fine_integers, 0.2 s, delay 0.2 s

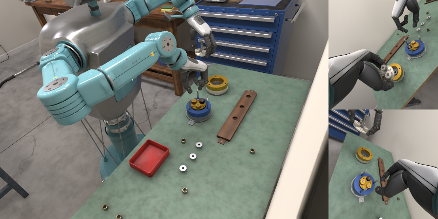R 516 -108 144, -1 -1 -100, 73 68 -1, 11, tips 15 28 124, 16 64 125, 7 44 74. L 479 107 168, 1 -1 -100, -92 39 -1, 48, tips 16 -14 124, 24 -77 125, 7 -78 125. Base. Camera 722 -700 606, -38 66 -65, 91 39 -14
51571,-10763,14354,-12553,-28731,179,1095,1525,2784,12366,1561,6385,12471,665,4374,7411,47914,10738,16806,-17321,26159,-159,4833,1561,-1424,12421,2381,-7721,12535,657,-7793,12543,0,0,0

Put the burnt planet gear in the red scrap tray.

52349,-6644,10346,-11354,-29322,11,742,1531,2792,12466,1564,6558,12582,619,4364,7479,46961,16036,16741,-19096,24960,-10,3346,1644,-3164,12147,2285,-6843,12425,642,-6802,12328,-14,-16,0
